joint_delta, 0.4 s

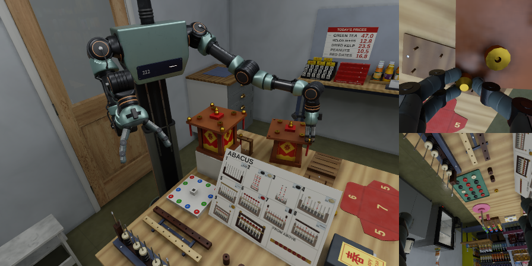R joints 19 0 127 0 -111 -90, 541 -239 398, 56 0 -83, 0 100 0, 126, tips 0 -75 146, 12 74 147, -12 74 147. L joints 48 25 36 15 -82 -74, 621 501 194, 8 5 -100, -59 81 -1, 11, tips 0 15 145, 12 -13 146, -12 -12 147. Torso joints 935. Base. Camera 1142 -350 795, -76 39 -52, 50 86 -8

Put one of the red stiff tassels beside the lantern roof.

Ri500500500m500500500 L499500502500499501507t500504500i500496500m500496500 B500500500
